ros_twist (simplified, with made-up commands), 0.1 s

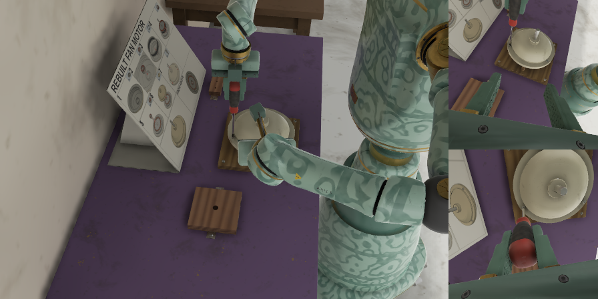R 460 21 214, 1 0 -100, -100 7 -1, 26. L 414 242 258, 0 -76 -64, -100 0 1, 60. Base. Camera 529 1022 1090, -3 -68 -73, -100 4 0

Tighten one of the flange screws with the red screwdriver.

right_twist: {linear: {x: 0.002, y: 0.008, z: 0.000}, angular: {x: 0.02, y: -0.01, z: -2.17}}
right_gripper: {position: 0.000}
left_twist: {linear: {x: 0.000, y: 0.000, z: 0.000}, angular: {x: 0.00, y: 0.00, z: 0.00}}
left_gripper: {position: 0.060}
cmd_vel: {linear: {x: 0.000, y: 0.000}, angular: {z: 0.00}}
